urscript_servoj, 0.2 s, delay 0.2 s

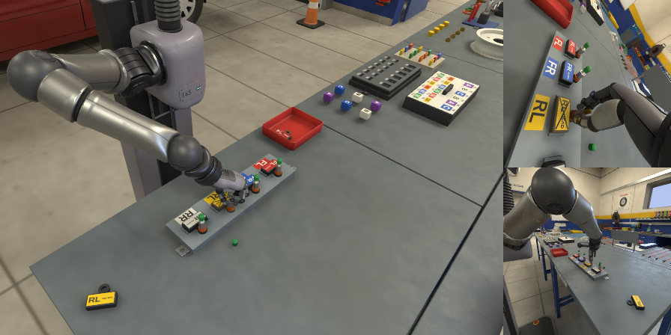R joints 144 57 22 116 133 30 142, 452 -158 903, 0 0 -100, 53 85 0, 9, tips 13 27 105, 21 47 106, 6 49 105, -8 34 55. Torso joints 715. Base. Camera 852 -548 1524, -49 55 -68, 72 69 4
servoj([2.5209, 0.9900, 0.3808, 2.0225, 2.3147, 0.5257, 2.4796])
rq_move(226)
set_thumb([0.013, 0.027, 0.105])
set_index([0.021, 0.047, 0.106])
set_middle([0.006, 0.049, 0.105])
set_ring([-0.008, 0.034, 0.055])
set_torso([0.715])
set_base([0.000, 0.000, 0.0000])

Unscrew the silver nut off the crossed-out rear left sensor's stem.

servoj([2.1203, 0.9264, 0.7959, 1.6600, 2.5620, 1.1339, 1.6084])
rq_move(255)
set_thumb([0.013, 0.039, 0.102])
set_index([0.019, 0.045, 0.104])
set_middle([0.005, 0.044, 0.103])
set_ring([-0.008, 0.034, 0.052])
set_base([0.000, 0.000, 0.0001])
